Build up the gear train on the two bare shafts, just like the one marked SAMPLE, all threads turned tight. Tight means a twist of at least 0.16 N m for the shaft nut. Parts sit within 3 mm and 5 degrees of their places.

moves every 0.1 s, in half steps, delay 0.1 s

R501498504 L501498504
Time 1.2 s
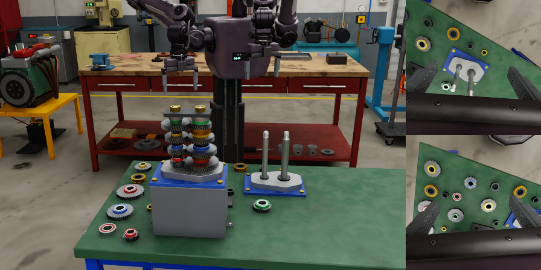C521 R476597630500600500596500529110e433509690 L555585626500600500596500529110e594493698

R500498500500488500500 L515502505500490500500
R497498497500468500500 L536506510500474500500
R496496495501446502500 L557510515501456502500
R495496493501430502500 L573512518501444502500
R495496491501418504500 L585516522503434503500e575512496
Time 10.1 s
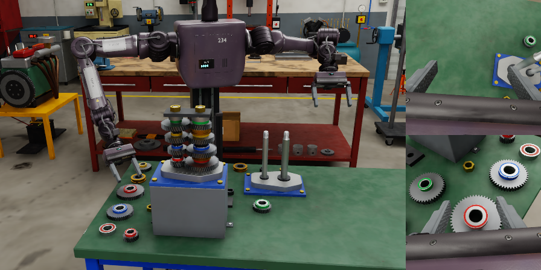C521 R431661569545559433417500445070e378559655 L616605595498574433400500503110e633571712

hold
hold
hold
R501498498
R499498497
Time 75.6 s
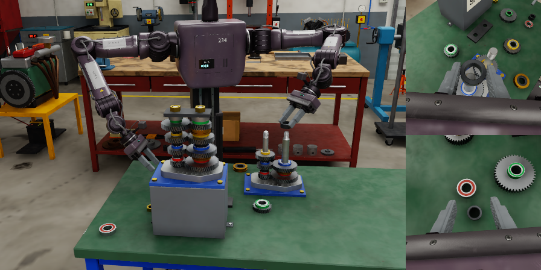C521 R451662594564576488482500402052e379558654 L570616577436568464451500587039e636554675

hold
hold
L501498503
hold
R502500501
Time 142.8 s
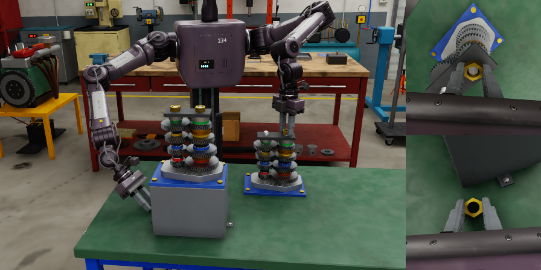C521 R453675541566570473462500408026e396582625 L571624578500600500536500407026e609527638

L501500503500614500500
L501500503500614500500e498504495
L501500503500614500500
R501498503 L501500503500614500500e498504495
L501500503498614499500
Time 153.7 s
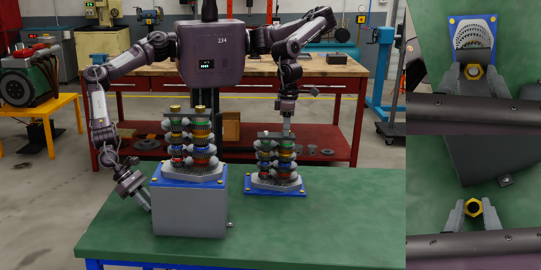C521 R453675541566570473462500408026e396582625 L571624578500600500495500400042e611533637

L501500503500436500460
L503498503500478500500
hold
hold
hold
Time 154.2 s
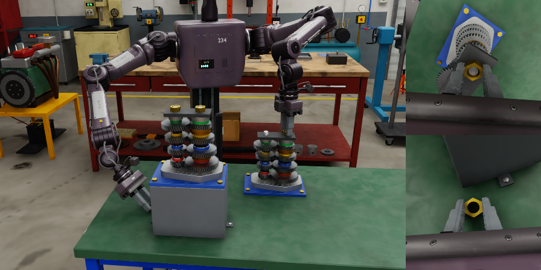C521 R453675541566570473462500408026e396582625 L571624578500600500534500406026e611533638

hold
L501498503500546500500
L501498503500594500500e486482497
L501498503500608500500
L501498503500608500500
L501498503500610500500
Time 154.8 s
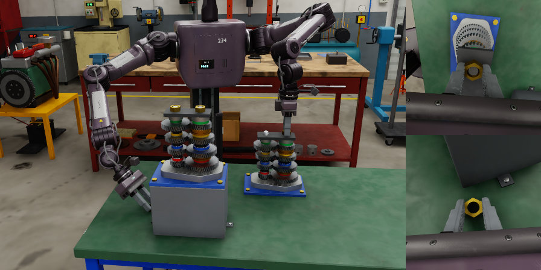C521 R453675541566570473462500408026e396582625 L571624578500600500469500405026e609529638

L501498503498610499500
L501498503498610499500e492492497
L501498503500610500500e498504495
L501498503500610500500
L501498503498610499500e499502497
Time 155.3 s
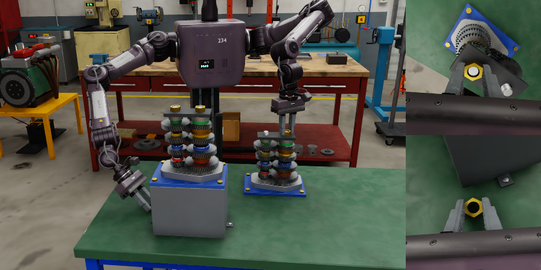C521 R453675541566570473462500408026e396582625 L571624578500600500402500480026e608527638

L501498503498608499500
L501498503500608500500e499508496
L501498503500610500500
L501498503500610500500e495500496
L501498503500610500500
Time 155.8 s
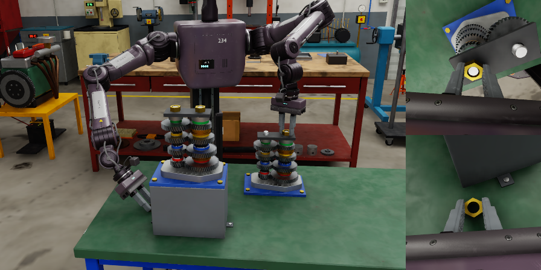C521 R453675541566570473462500408026e396582625 L571625578500600500434500575026e608527638

L501498503500610500500e498504495
L501498503500608500500
L501498503500608500500
L501498504500610500500
L501498504500604500516
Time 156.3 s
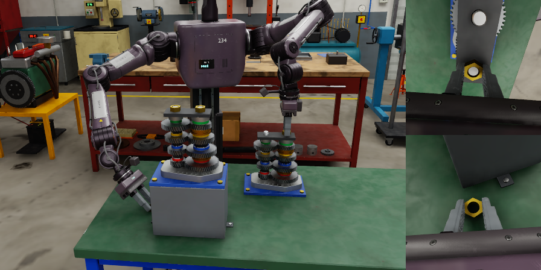C521 R453675541566570473462500408026e396582625 L572625578500600500531500595026e606524638

L501498504500564500500
hold
hold
hold
L501498503
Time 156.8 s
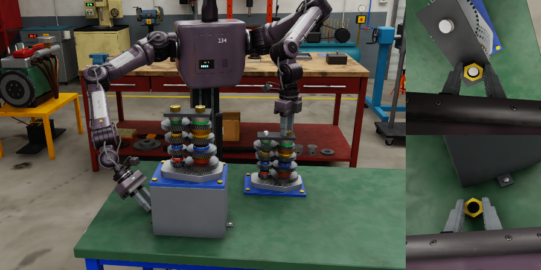C521 R453675541566570473462500408026e396582625 L571624578500600500565500576042e605523638

hold
hold
hold
L503500503499454502500
L504500501499408502500
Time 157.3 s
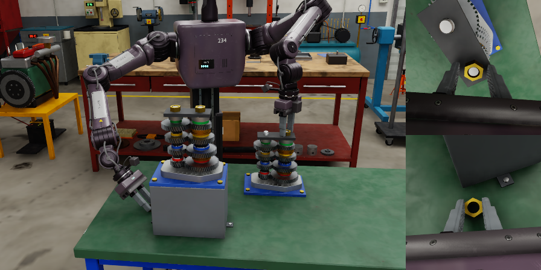C521 R453675541566570473462500408026e396582625 L571624578500600500561500579042e606524638

L504500501500392500500
L501500503500392500500
L501500503500392500500
L501500503500390500500
L501498503500390500500
